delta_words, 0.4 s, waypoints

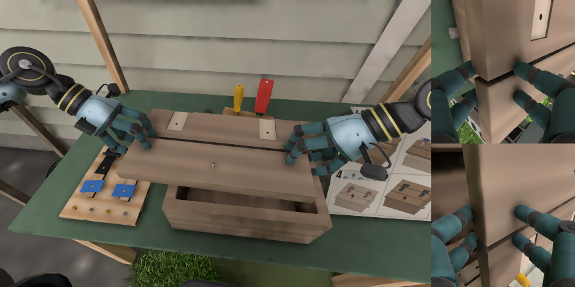R 166 319 237, -66 75 10, -74 -66 11, 37, tips 19 -34 131, 19 19 128, -19 18 128, -19 -35 132. L -162 324 284, 70 71 -10, 70 -71 -9, 34, tips 19 18 128, 19 -32 131, -19 -32 131, -19 19 128. Base. Head 8 49. Camera 531, 0 76 65, 100 0 0

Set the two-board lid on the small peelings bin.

R left 4 up 2 tipright 2 close 15t500525494i500475490m500476489r500540486 L right 4 up 2 near 1 tipleft 2 close 16t500485495i500539485m500539484r500474489 B472432515
